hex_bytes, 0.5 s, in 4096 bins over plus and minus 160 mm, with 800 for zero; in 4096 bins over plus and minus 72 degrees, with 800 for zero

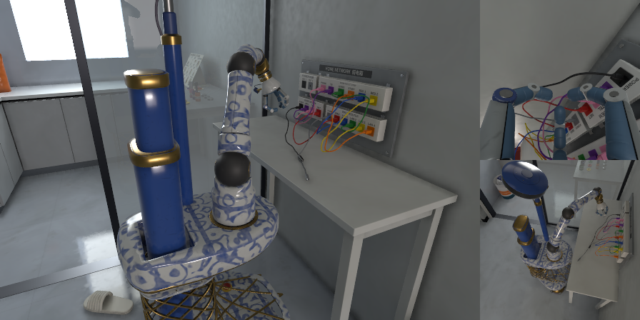R 183 311 1333, 46 89 -1, 86 -44 26, 26, tips 0 -21 133, 18 11 133, -18 10 133. Base. Camera 443, 0 39 92, 100 1 0

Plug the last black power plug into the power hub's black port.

3E85578808F773F3B1D13800800800800800800800800800800800800
